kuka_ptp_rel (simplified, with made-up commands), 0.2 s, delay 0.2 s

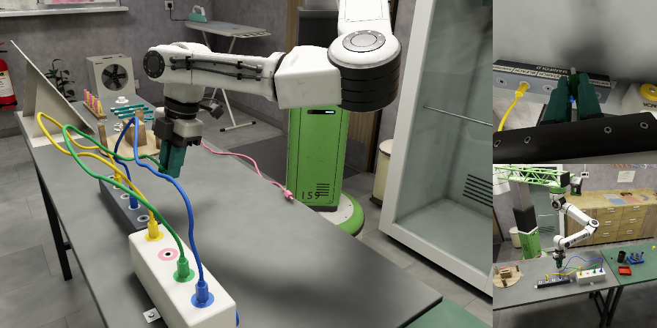R joints 0 70 100 114 -58 -79 -81, 523 -373 931, 7 -24 -97, 59 79 -15, 15. Torso joints 508. Base. Camera 1255 -166 1300, -90 -6 -43, -6 100 0

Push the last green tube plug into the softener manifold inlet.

PTP_REL {A1 -0.88, A2 1.19, A3 2.66, A4 0.46, A5 8.02, A6 3.61, A7 1.01}
GRIP(0.4)
SET_torso({t1 1.0})
